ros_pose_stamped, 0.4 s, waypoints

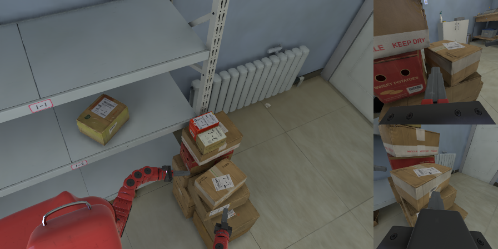R 710 135 676, 63 72 -28, 75 -66 -2, 0. L 633 412 673, 93 -29 -22, -29 -96 -1, 0. Camera 181 -211 2189, 32 49 -81, 89 -46 7
right_pose: {position: {x: 0.7104, y: 0.1350, z: 0.6761}, orientation: {x: -0.732, y: -0.324, z: -0.543, w: 0.252}}
right_gripper: {position: 0.0000}
left_pose: {position: {x: 0.6327, y: 0.4117, z: 0.6729}, orientation: {x: 0.771, y: -0.119, z: 0.619, w: 0.089}}
left_gripper: {position: 0.0000}

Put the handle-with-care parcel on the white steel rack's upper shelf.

right_pose: {position: {x: 0.7110, y: 0.1369, z: 0.6528}, orientation: {x: -0.743, y: -0.323, z: -0.533, w: 0.245}}
right_gripper: {position: 0.0003}
left_pose: {position: {x: 0.6397, y: 0.4084, z: 0.6541}, orientation: {x: 0.789, y: -0.122, z: 0.595, w: 0.090}}
